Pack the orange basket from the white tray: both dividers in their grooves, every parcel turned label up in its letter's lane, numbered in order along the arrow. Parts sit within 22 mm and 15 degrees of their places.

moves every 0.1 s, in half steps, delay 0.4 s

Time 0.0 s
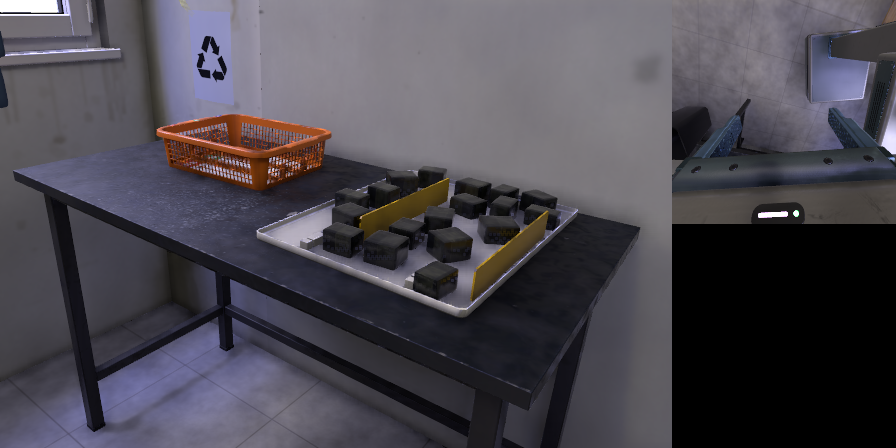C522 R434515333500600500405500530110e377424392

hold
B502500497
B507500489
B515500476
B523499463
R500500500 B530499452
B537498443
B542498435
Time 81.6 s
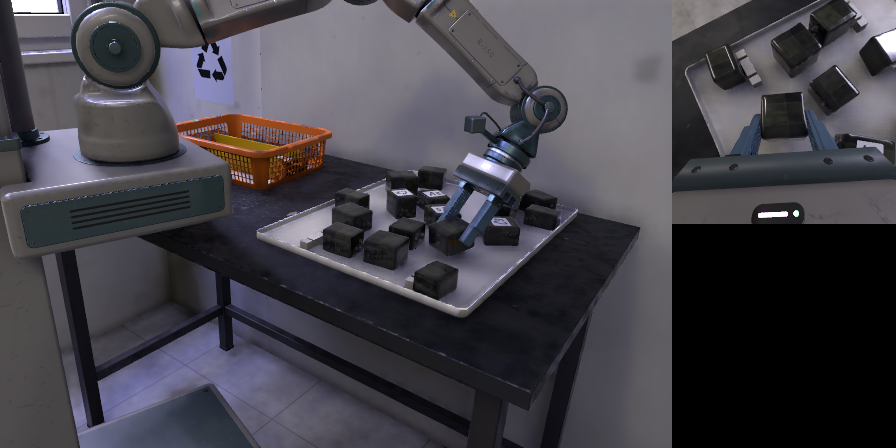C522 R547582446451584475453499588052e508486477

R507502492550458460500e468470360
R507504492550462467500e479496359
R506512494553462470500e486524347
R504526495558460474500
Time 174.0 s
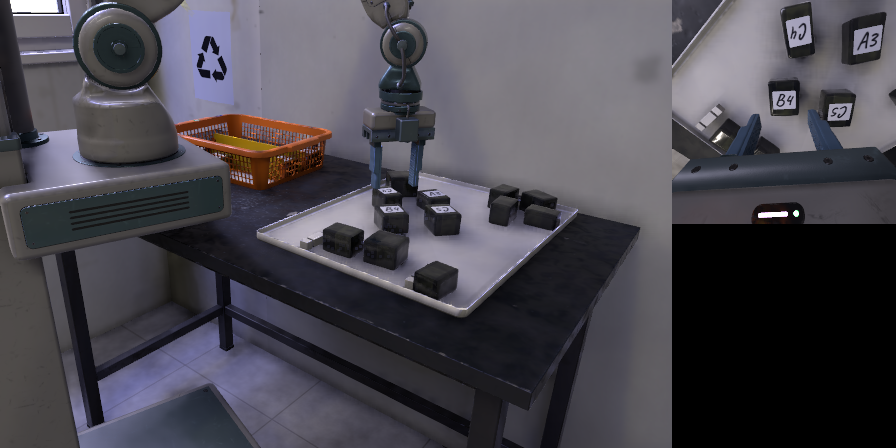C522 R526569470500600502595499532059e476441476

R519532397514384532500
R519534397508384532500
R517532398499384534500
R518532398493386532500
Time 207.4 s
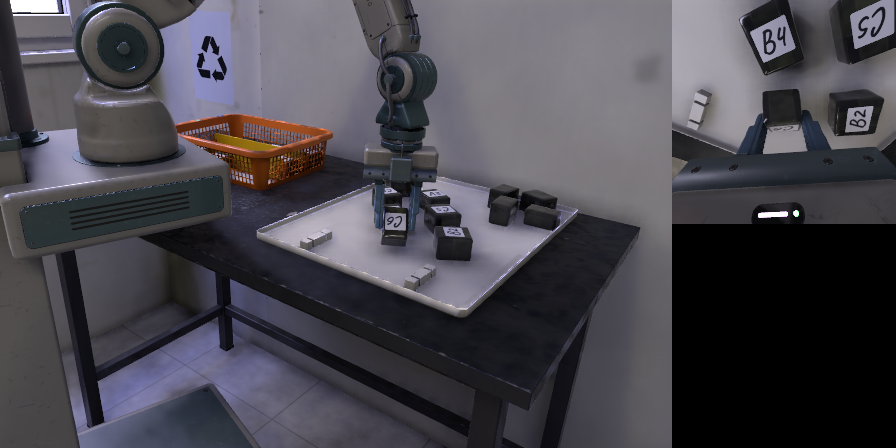C522 R525583452498599490600501493042e485453487

R501506498474498502500
hold
R501500498500500500500
R500500500
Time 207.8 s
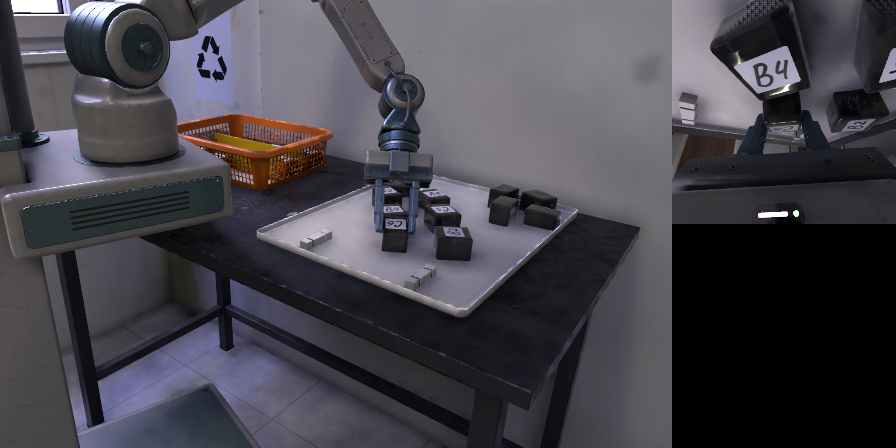C522 R525586452495579439600500493042e476479524

hold
R498502499509500499510
R498502499528500499500
R498504499549500498500
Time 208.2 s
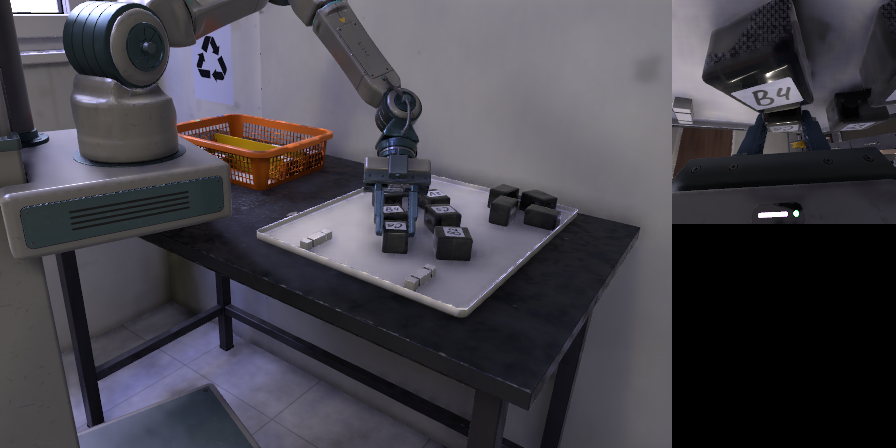C522 R525586452495571430600500493042e473487530

R500504500569500497500e558362346
R500502500579500493500e556366310
R502498501577500493500e545392298
R502496501570500495500e533424308
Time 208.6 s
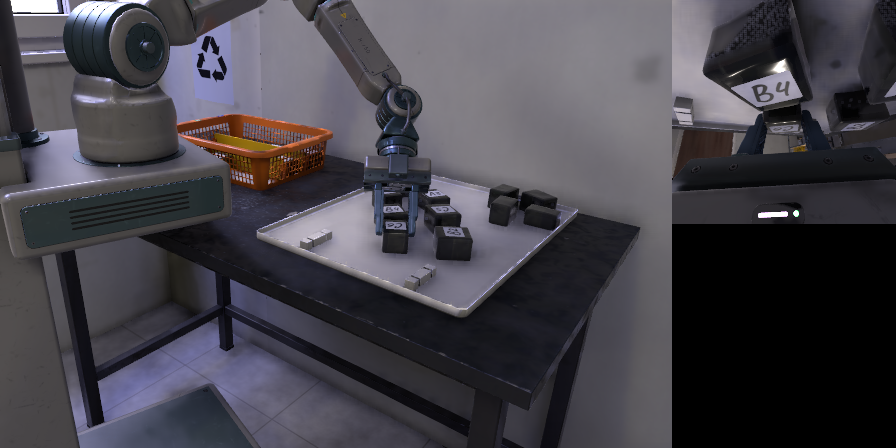C522 R525586452495576435600500493042e475482526

R504494501546500495500
R502496501522500497500
hold
hold
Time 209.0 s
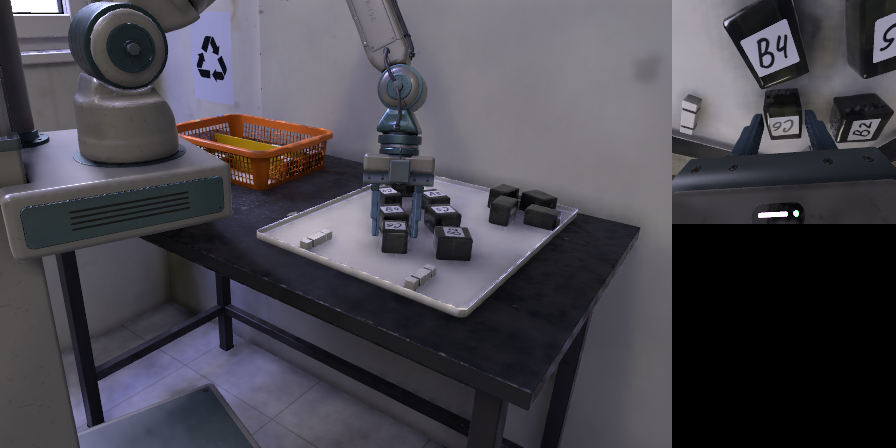C522 R525587452498598479600500493052e486457492

R500500500500500500487
hold
hold
hold
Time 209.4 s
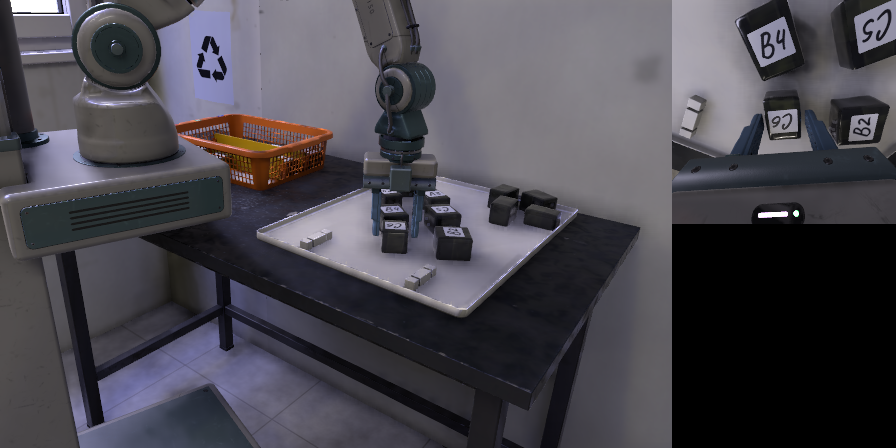C522 R525587452500600500600500494052e488452475

R500496500
R499462502500498500496
R495420507500494500500
R478394526500476500500
R459394551499454502500
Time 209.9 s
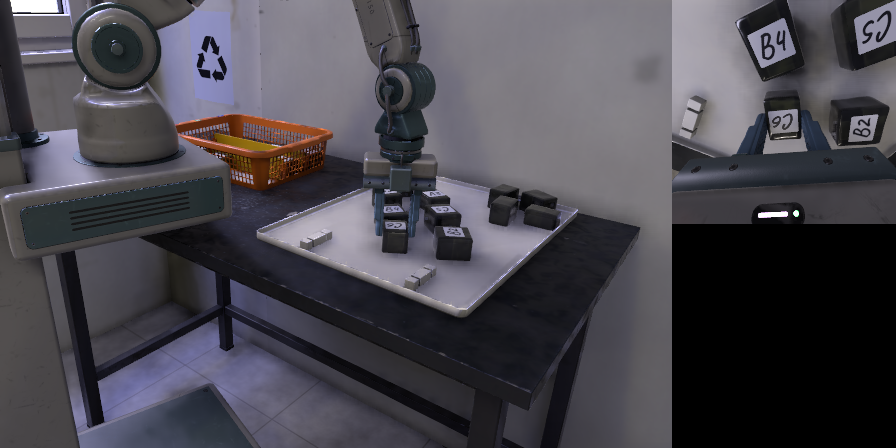C522 R525587452500600500600500494042e488452475

R441422579499430502500
R425454599499414502500
R418476609500404500500
R419480611500402500500
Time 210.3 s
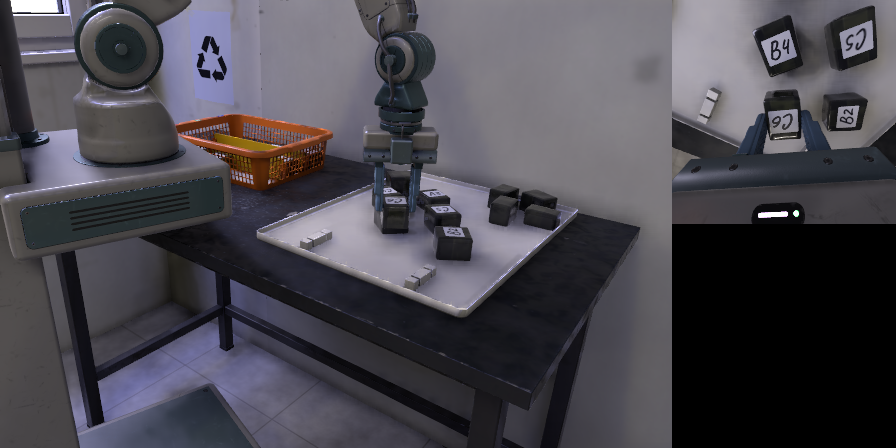C522 R524573455501600500600499501042e478443477

R417482611500402500500
R417482611499402502500
R417482611501400503500
R417482611501402503500
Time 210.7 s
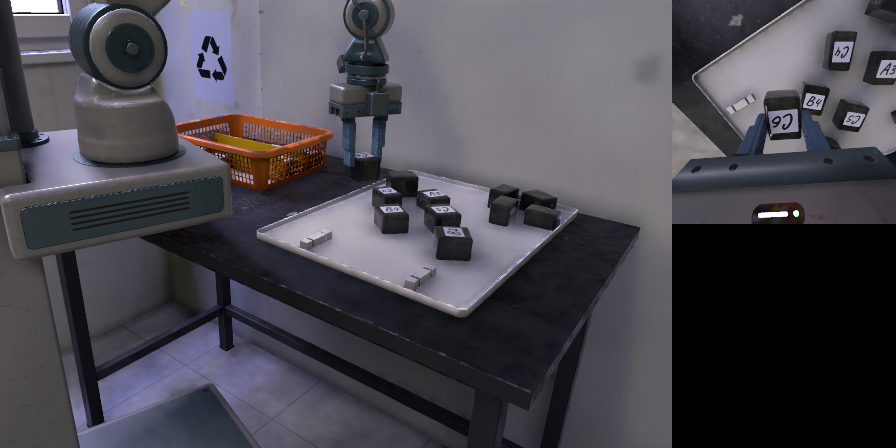C522 R510562473500600500584500554042e458432479

R417482611502402501500
R417482611500402500500
R417482611500402500500
R419490610499404502500
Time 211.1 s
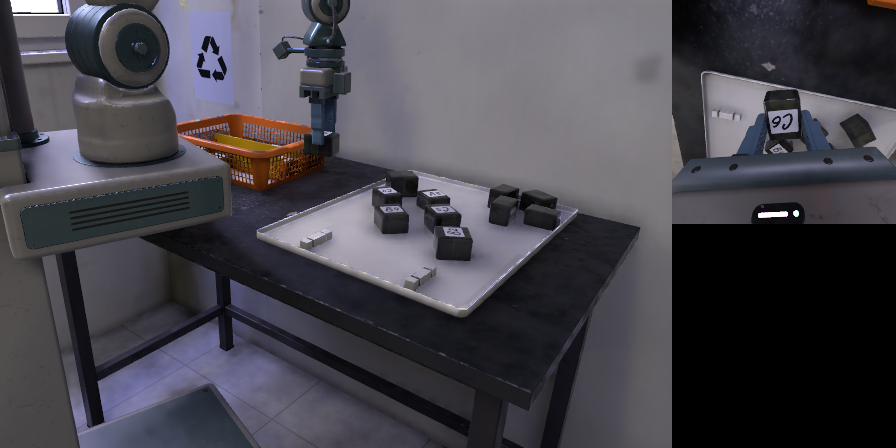C522 R493558495500600499529500596042e446427479

R427520600501412503500
R437558584501426503500
R460586554502452501500
R481592523500478500500
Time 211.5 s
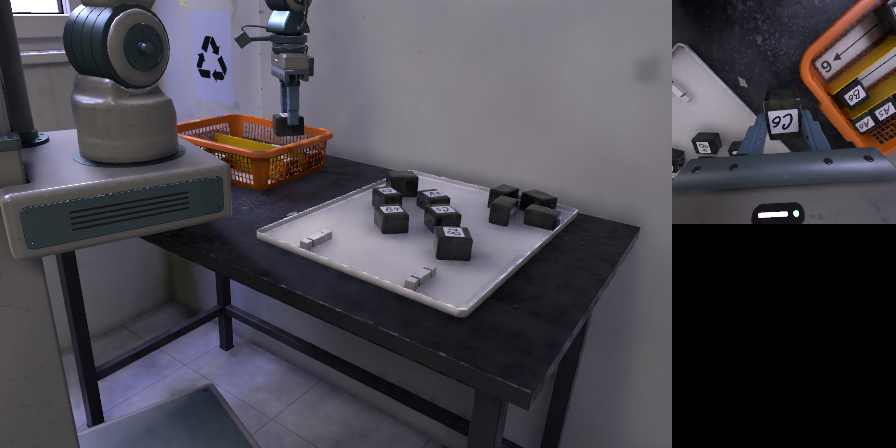C522 R475554518501600499460501592042e438426480

R496562505
hold
R503502499
hold
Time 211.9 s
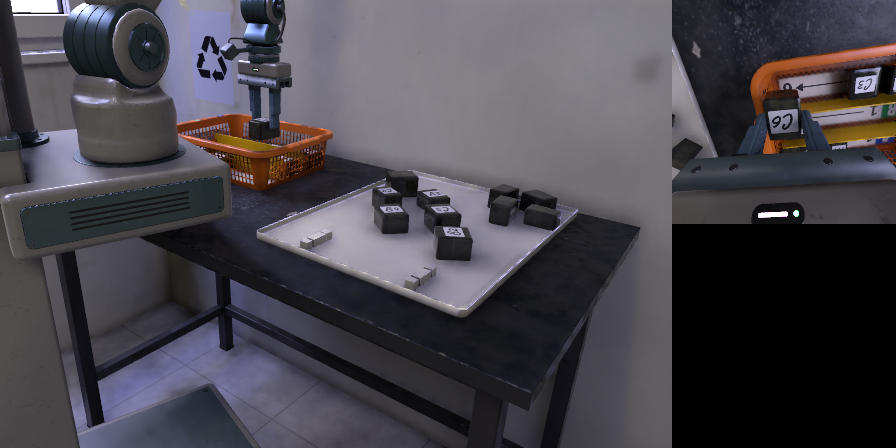C522 R463564535500600499419501559042e440431494

R501504498
R498530499502500501500
R496562499
R497576501
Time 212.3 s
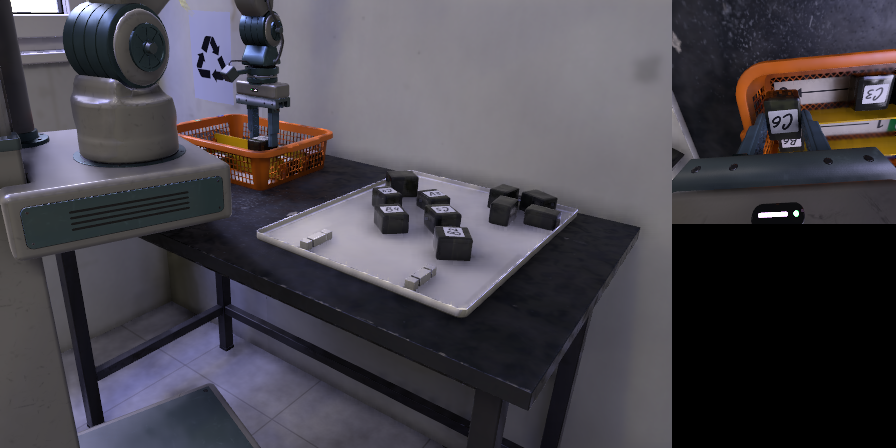C522 R462572535500600500418501557042e443435500

R497564501
R497536501
R500514500
hold
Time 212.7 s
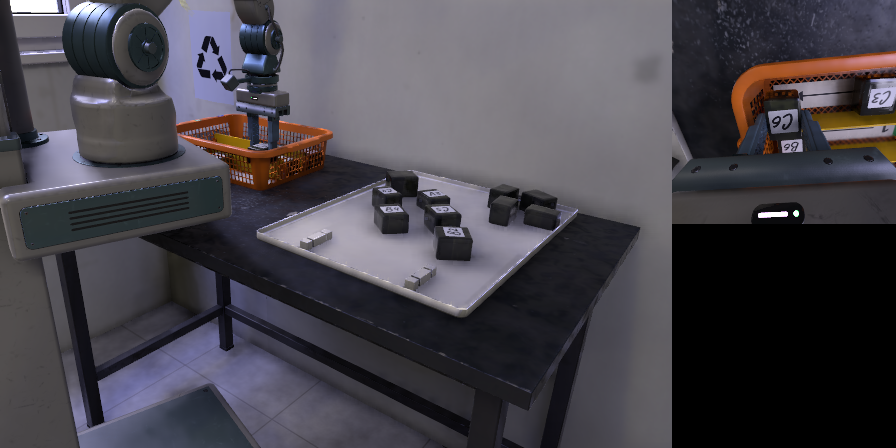C522 R462578535500600500418500557042e446439505

R500500500
R500500500500500500510
R500500500500500500503
R500496500
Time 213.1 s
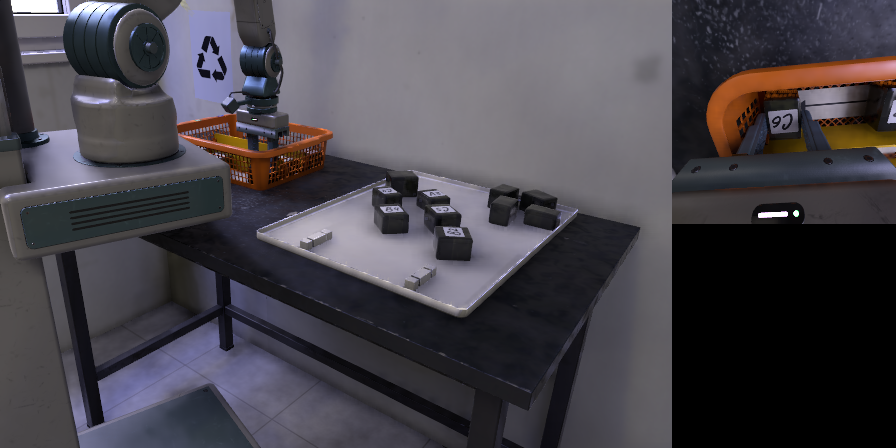C522 R461587536500600500418500557042e449444511

R500462500
R503422499500502500500
R512392489500510500500
R529386478500522500500
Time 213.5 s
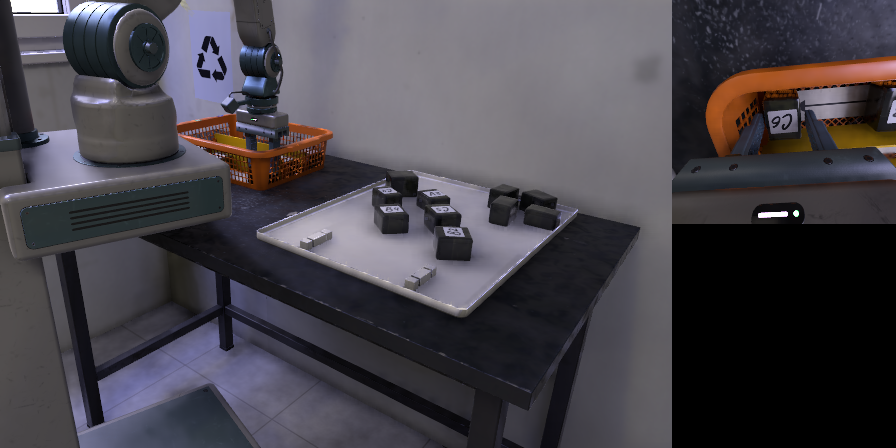C522 R461587536500600500418500557045e449445511

R558416456500544500500
R586456437500566500500
R603496424499578502500
R610514422499582502500
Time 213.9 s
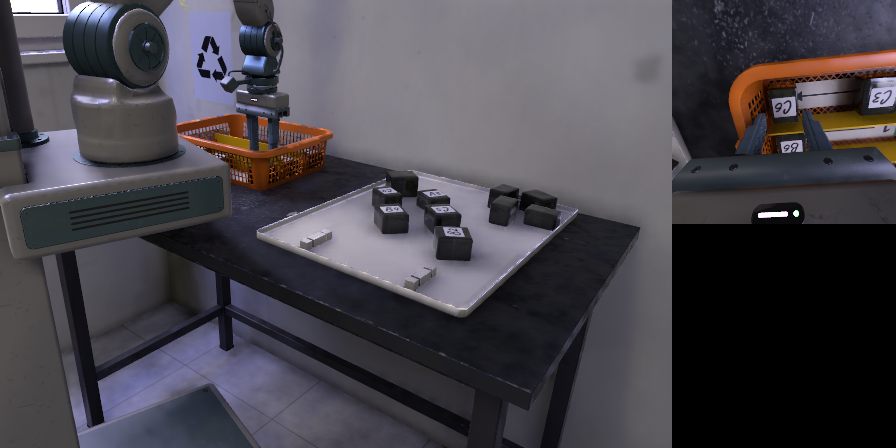C522 R462573535500600500419500559045e445436501

R609522419500582500500e549518506
R608522421498582499500e552522510
R605522422498582499500
R608522421500582500500
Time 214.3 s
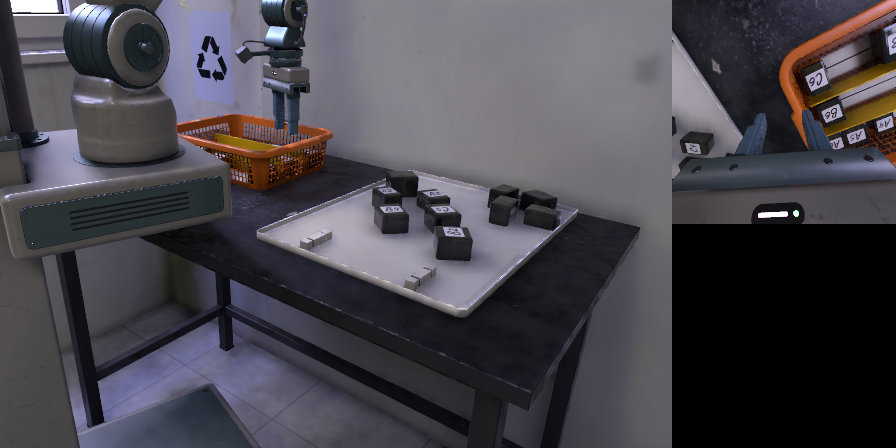C522 R478562524500600501450499586045e445430489

R608522421500582500500
R606522420498582499500
R605522422498582499500
R607522423501582498500
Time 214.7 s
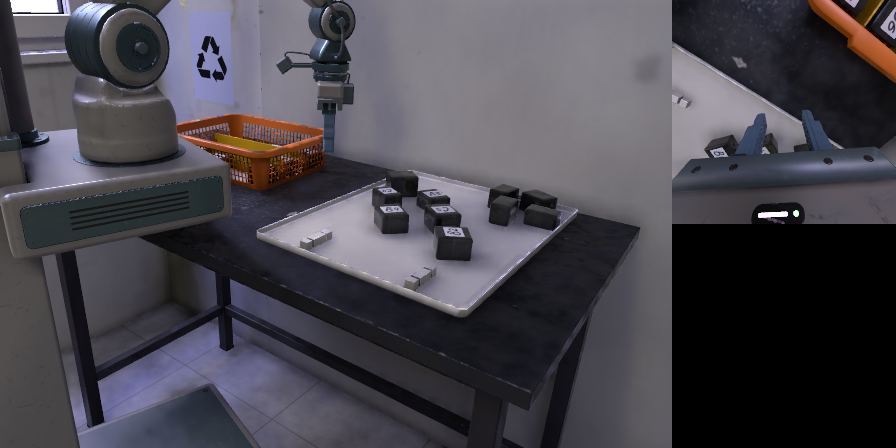C522 R500567508499600500506500600045e456434490

R608522421501580498500
R604522422500580500500
R591518434498570499500
R573516447498556499500
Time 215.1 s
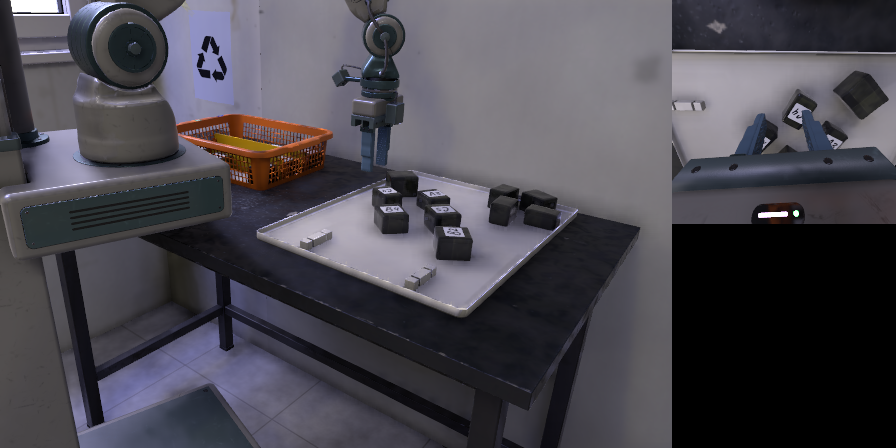C522 R521571492499600500560500580045e470442490

R545508469501534498500
hold
hold
R497500501
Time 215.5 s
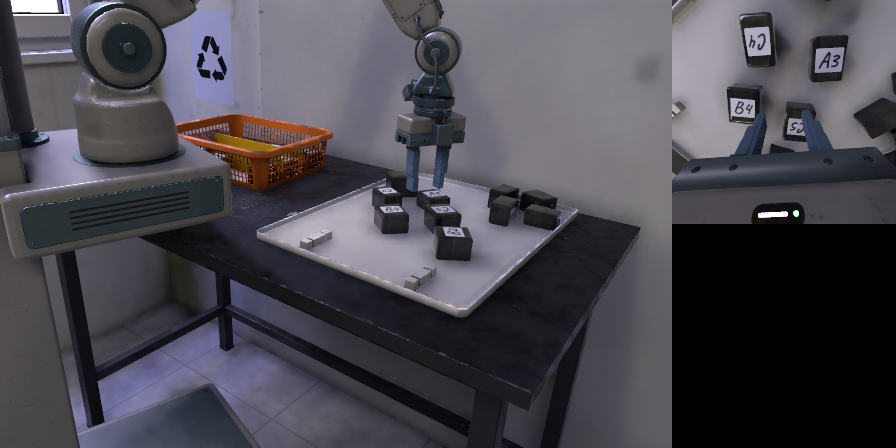C522 R542575477499600500593501536045e484453490

hold
hold
R500498500500500500515
hold
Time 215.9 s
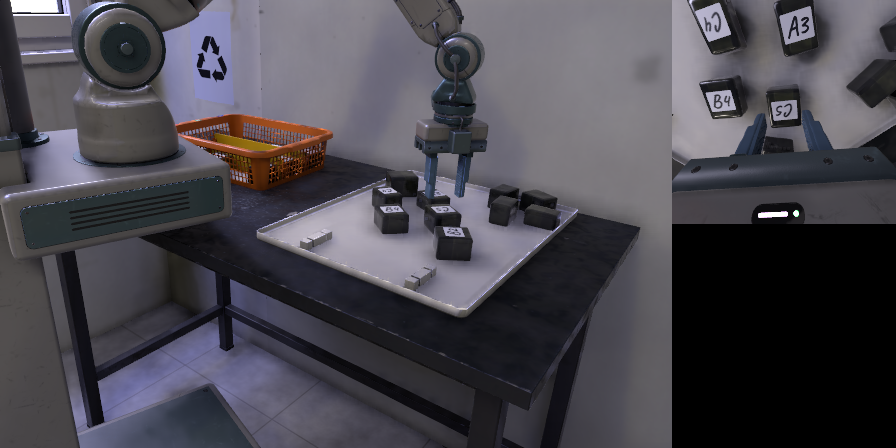C522 R548576473500600501598500521045e487457489

R500500500
hold
R502512501
R506532500498502499500
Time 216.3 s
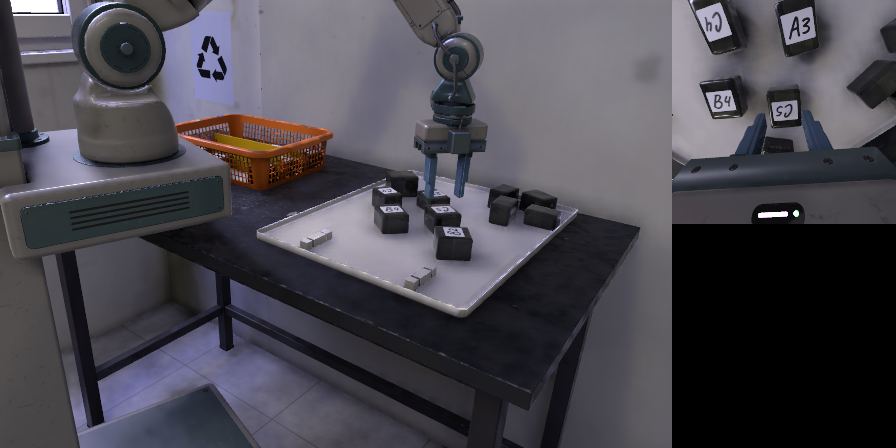C522 R548577473500600501598500521046e487457489

R508548501
R504546499
R501532498
hold
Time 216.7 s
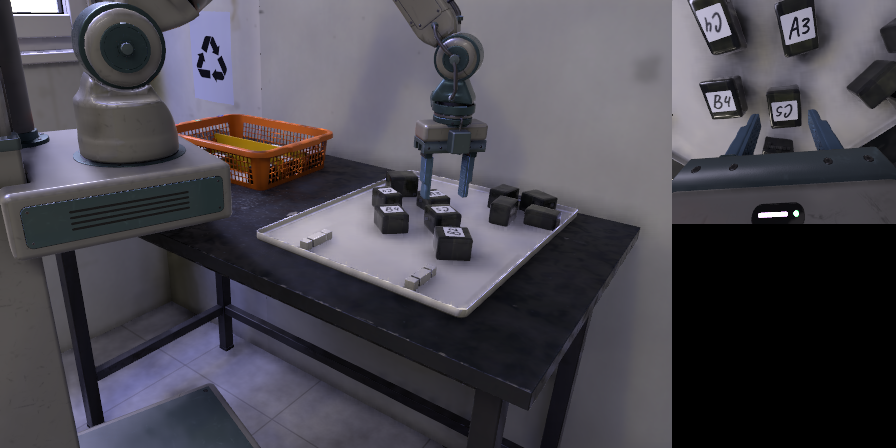C522 R548577473500600501598500521060e488457489

hold
R499500502
hold
R500500500500500500485
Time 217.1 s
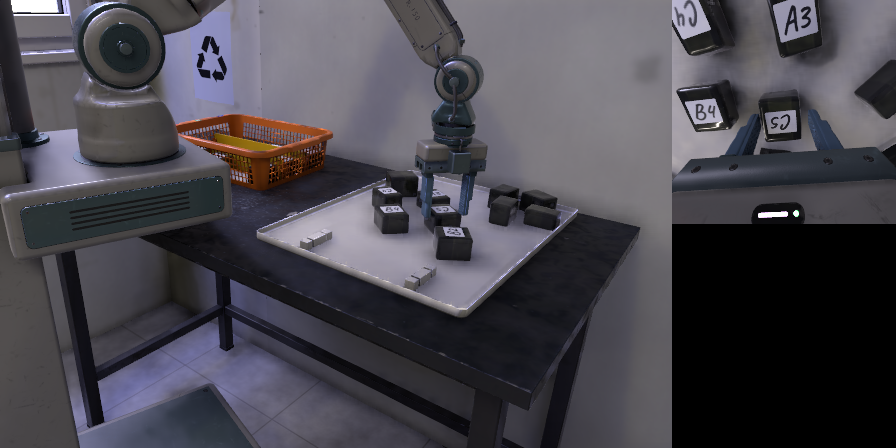C522 R549586473500600500598500521060e492463489

hold
hold
hold
R497480503500498500500
R488442509500494500496
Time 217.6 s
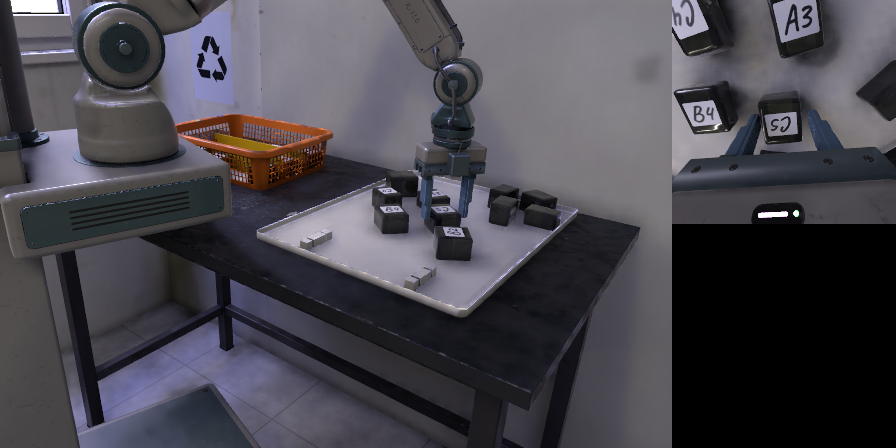C522 R549586473500600500598500521049e492463489

R469414523500480500500
R436416545500460500500
R407436565499442502500
R392458579499430502500
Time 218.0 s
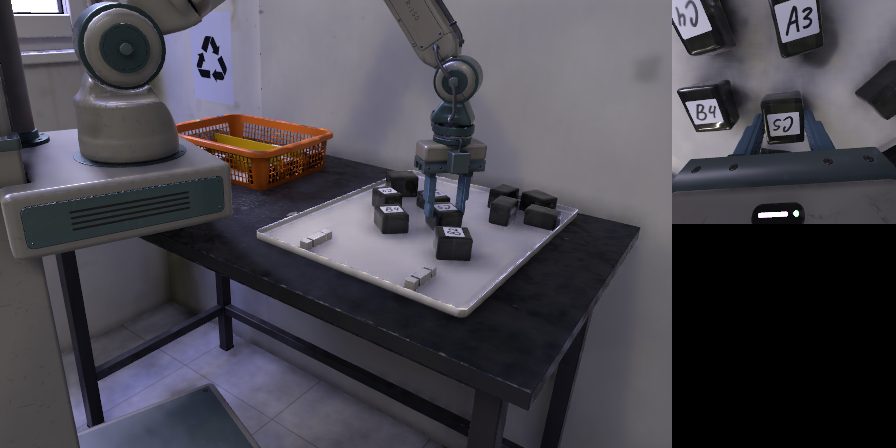C522 R549584473500600500598500521048e491462489

R389472582500426500500
R387480581500426500500
R387480581499426502500
R387478581499426502500
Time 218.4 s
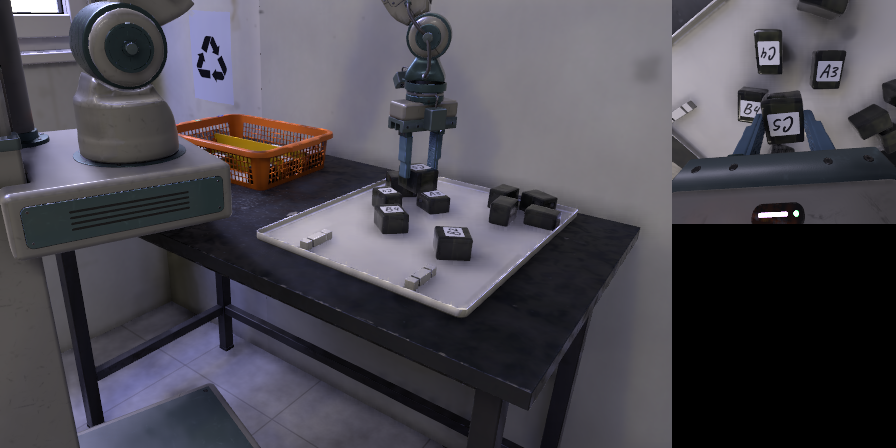C522 R535569483500600500587500550048e477448490

R387478581499428502500
R385478581500428500500
R387478581500426500500
R387478581500426500500
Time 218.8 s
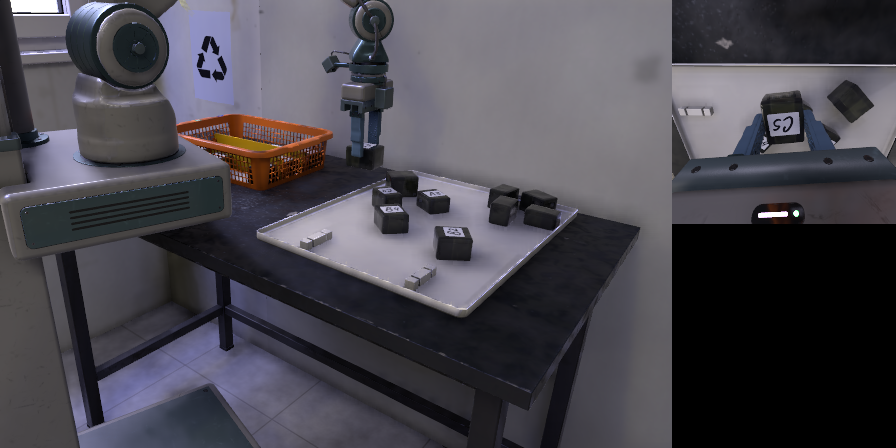C522 R511564500500600500549500587048e461437490

R387478581499428502500
R387480581499428502500
R387480581499428502500
R387480581499426502500
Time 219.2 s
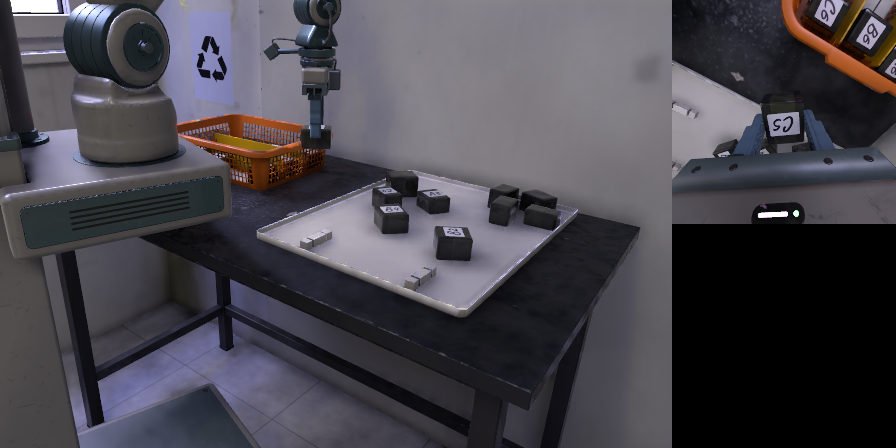C522 R488560516501600500499500600048e446430488

R392496579502430501500
R404534570502436501500
R424570554499452502500
R457590532499472502500
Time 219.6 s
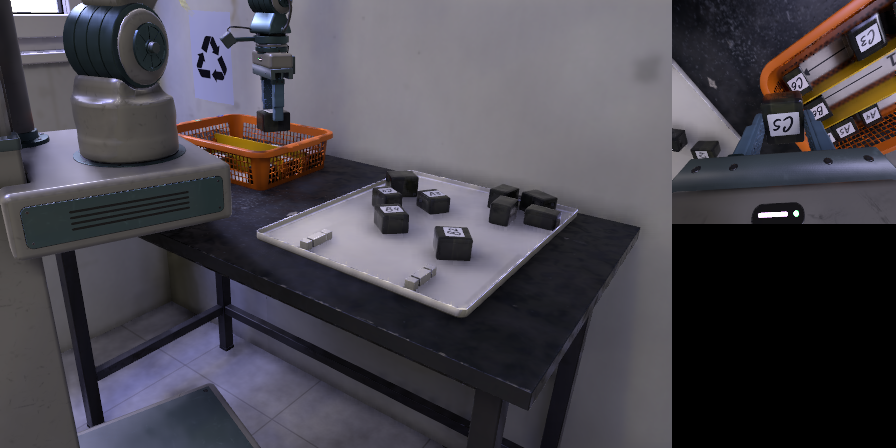C522 R465556532501600499449501586048e436428488

R485578512
R498544499502498501500
hold
hold
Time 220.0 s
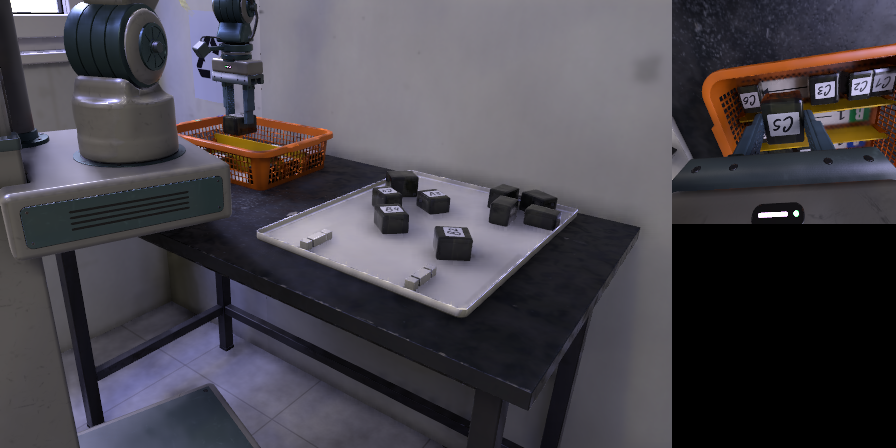C522 R447564545501600499419501559048e432431497

R503498499
hold
hold
hold
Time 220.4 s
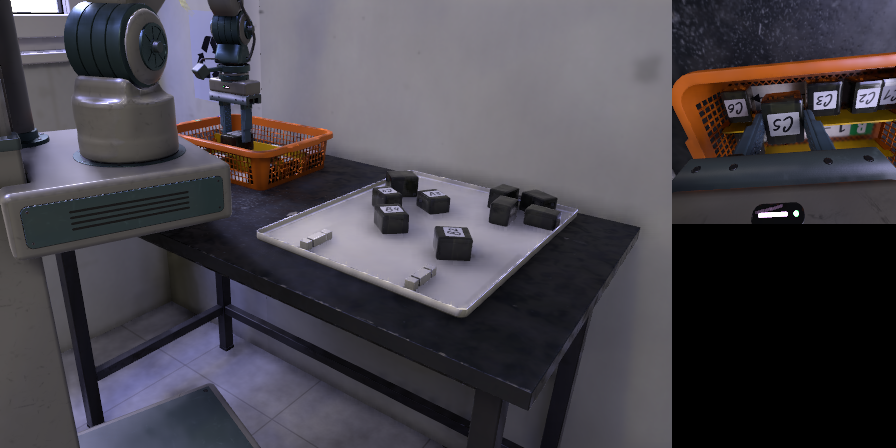C522 R446572546500600500418500557048e434436506

R502498501
hold
hold
hold
R497534497
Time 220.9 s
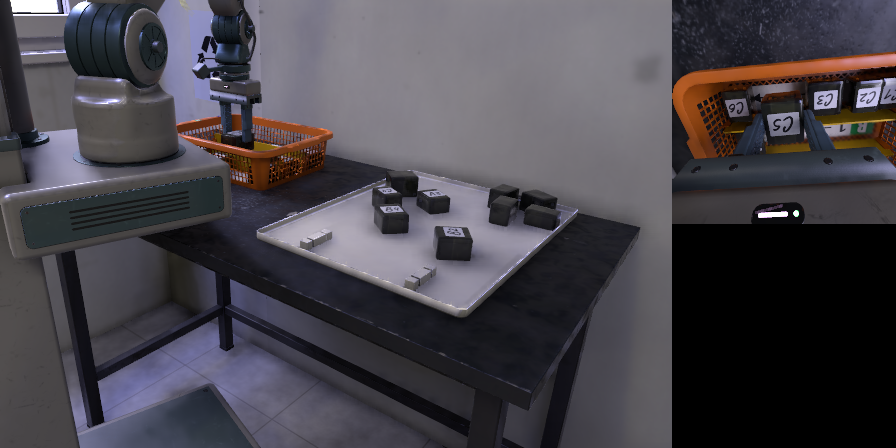C522 R446572546500600500418500557048e434436506

R494566498
R494574498
R495556502
R487530508
R480510516
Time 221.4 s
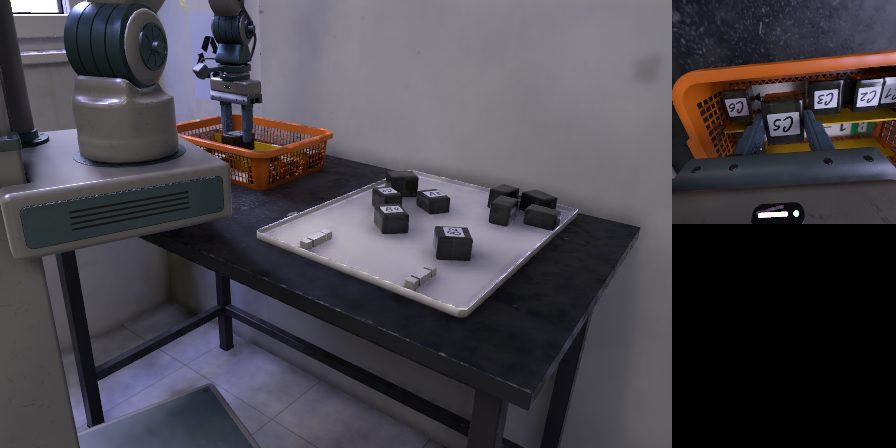C522 R446574546500600500418500557048e435437507

R500500500
R529500478
R548502466
R545502469
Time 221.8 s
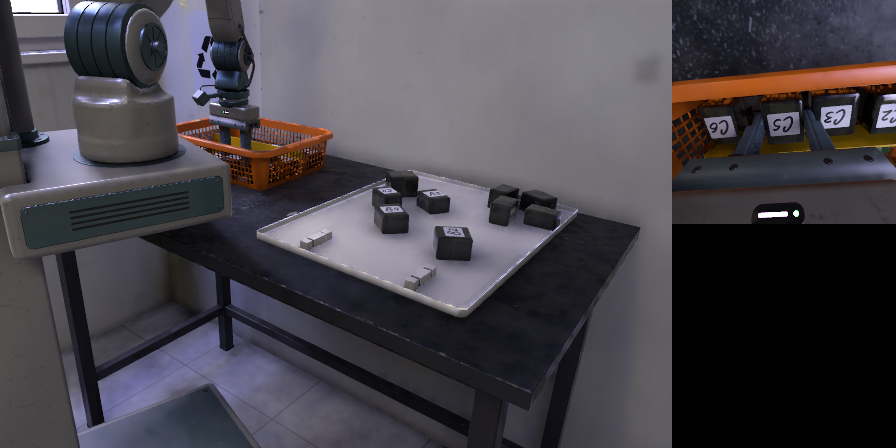C522 R444586546500600500418500557048e436445517

R526502481
R509500493
hold
hold
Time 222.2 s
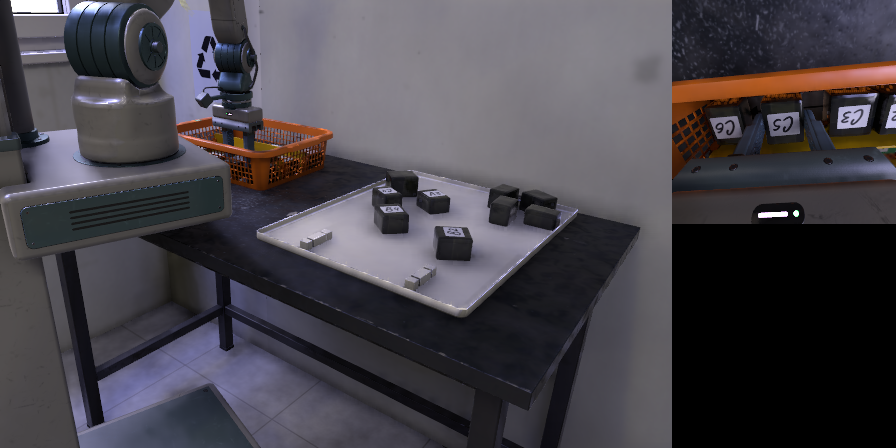C522 R448586544500600500418500557048e439445516

hold
hold
hold
hold
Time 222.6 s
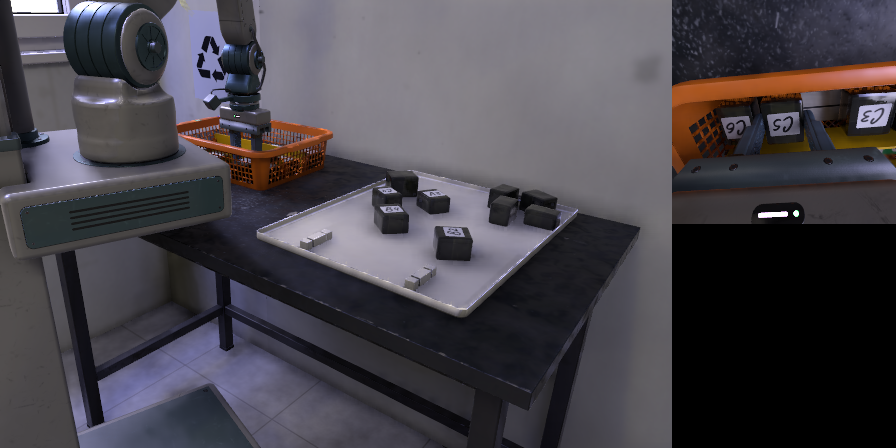C522 R451586541500600500418500557048e442445515

R500500500500500500510
R500500500500500500503
R500476500
R500434500
R511398493500496500500
R531384479500488500500
R562408462500476500500
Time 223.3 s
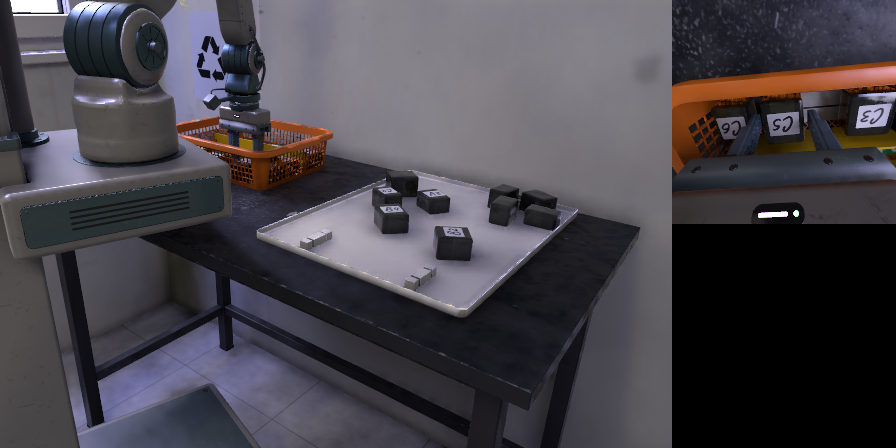C522 R451586541500600500418500557051e442445515

R594452444500464500500
R613496431499456502500e554498462
R621520428499454502500e568510475
R619528427500454500500e577518478
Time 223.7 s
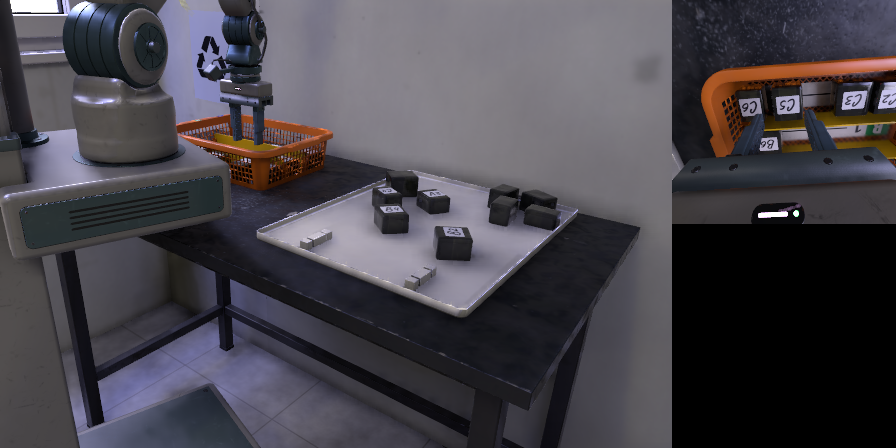C522 R454569540501600500416501554051e439434500

R621528428501454498500e584522472
R621528428499454497500e584526466
R619530427499454497500e584530459
R619530427500454500500e582534454
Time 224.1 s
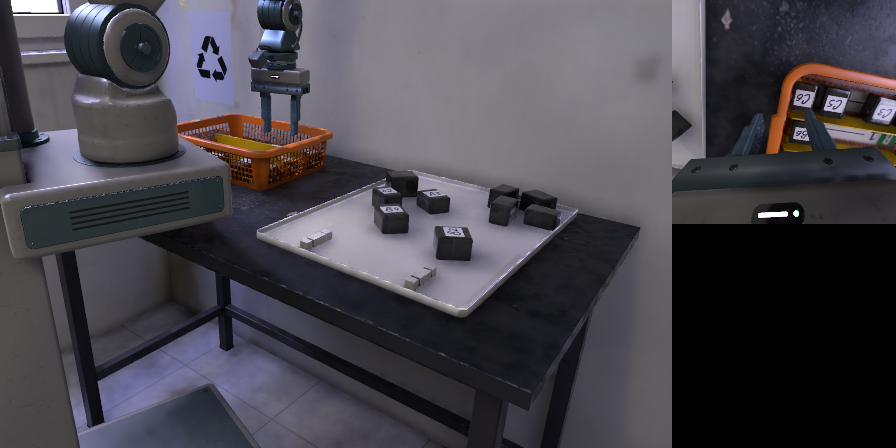C522 R475564527499600500404499529051e448431489

R619528427500454500500e581538450
R610526433500456500500
R594522442501462498500
R568516458501474498500
